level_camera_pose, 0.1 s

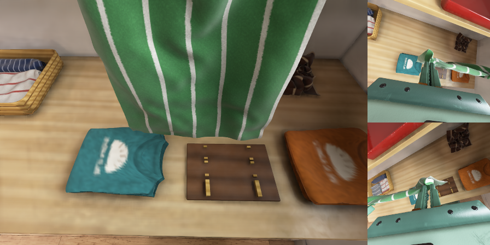R 127 -20 178, -11 84 52, 97 22 -14, 8. L -104 -19 184, 14 84 52, 99 -14 -5, 2. Base. Head 0 54. Camera 1235, 0 81 58, 100 0 0
R532495294489584552597522486008 L474495296514584552599486495002 B500500500 E500500

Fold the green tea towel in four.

R532495294489584552597522486005 L474495296515584552599486495000 B489536499
